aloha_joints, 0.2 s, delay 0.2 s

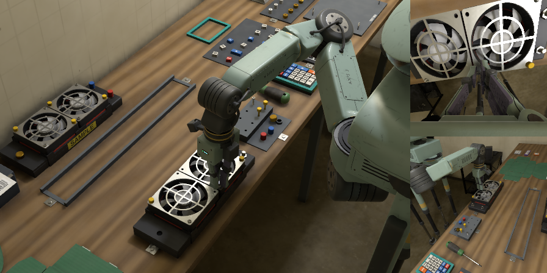R joints 54 108 -70 137 -64 89 92, 509 103 81, 0 0 -100, -11 -99 0, 7. Torso joints 574. Base. Camera 20 813 1025, 43 -59 -68, -80 -60 1
[0.948, 1.889, -1.230, 2.394, -1.111, 1.553, 1.610, 0.06, 0.574, 0.000, 0.000, 0.000]

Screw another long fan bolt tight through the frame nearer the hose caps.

[0.981, 1.920, -1.230, 2.411, -1.095, 1.525, 2.571, 0.00, 0.575, 0.000, 0.000, 0.000]
